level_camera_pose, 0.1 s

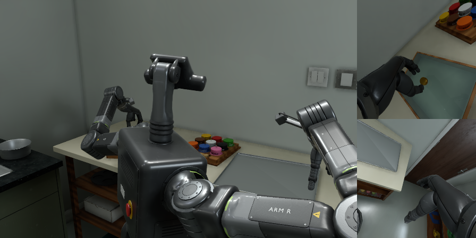R 380 414 783, 0 100 0, 75 0 66, 96, tips 15 -12 123, 21 106 124, 4 106 125, -13 107 122, -28 104 102. L -234 529 1574, 0 100 0, -63 0 -78, 38, tips 15 -20 124, 24 -73 126, 6 -73 126, -10 -40 66, -21 -39 60. Base. Camera 646, 0 29 96, 100 1 0
R595604446500600500575500566096t500500500i500500500m500500500r500500500l500500500 L441632644500600500437500422038t500500500i500500500m500500500r500500500l500500500 B500500500

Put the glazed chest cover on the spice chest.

Lm500499500
